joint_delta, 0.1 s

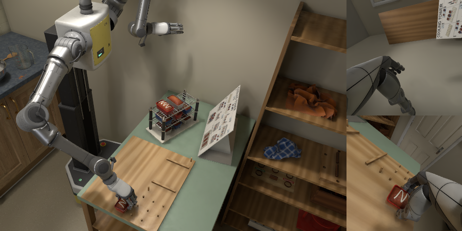R joints 3 76 -48 89 21 -19 68, 495 -614 41, 0 0 -100, 99 -17 0, 49, tips 13 18 134, 25 83 135, 6 83 135, -12 84 131. L joints 144 24 -128 139 -107 101 -73, 456 230 515, 31 88 -37, -92 18 -35, 104, tips 9 10 133, 25 -112 135, 6 -113 135, -11 -113 131. Torso joints 930. Camera 836 -1297 1245, -16 74 -66, 96 27 7

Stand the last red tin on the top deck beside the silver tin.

R498505502507500498502485t501514498i499492499m500495499r500498500 L500500500500500500500500
